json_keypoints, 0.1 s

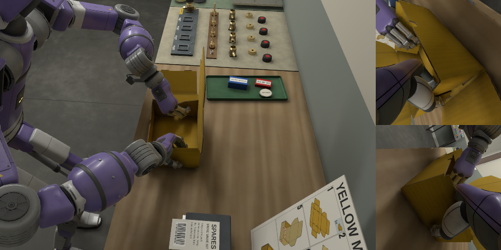R 529 -100 29, 53 15 -84, -14 99 9, 26, tips 15 32 124, 21 74 126, 4 72 125, -12 67 122. L 516 108 33, 58 38 -72, -29 92 25, 0, tips 13 -39 124, 22 -52 126, 3 -52 124, -12 -50 120. Base. Camera 604 -723 813, -5 70 -71, 100 9 1
{"right": {"points": [465.1, -118.3, 129.2, 531.7, -122.9, 26.9, 525.5, -77.7, 31.1], "thumb": [15.4, 32.1, 124.4], "index": [21.1, 74.3, 126.1], "middle": [4.4, 71.5, 125.4], "ring": [-12.5, 67.2, 122.2]}, "left": {"points": [446.6, 62.0, 119.7, 513.4, 116.8, 35.9, 519.3, 98.3, 30.8], "thumb": [12.6, -38.6, 124.1], "index": [21.6, -52.0, 126.1], "middle": [3.3, -51.7, 124.4], "ring": [-12.5, -50.5, 120.2]}, "base": [0.0, 0.0, 0.000]}

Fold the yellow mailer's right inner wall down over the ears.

{"right": {"points": [469.8, -128.2, 129.6, 534.3, -117.1, 28.0, 529.4, -88.7, 32.1], "thumb": [16.5, 47.1, 118.4], "index": [21.1, 61.3, 123.1], "middle": [4.4, 65.5, 123.4], "ring": [-12.5, 63.2, 121.2]}, "left": {"points": [445.2, 63.1, 108.0, 514.1, 119.3, 26.8, 520.1, 100.9, 21.6], "thumb": [18.6, -69.2, 109.7], "index": [18.9, -31.4, 116.5], "middle": [4.4, -45.6, 121.3], "ring": [-12.4, -49.8, 119.9]}, "base": [-0.1, 0.0, 0.000]}
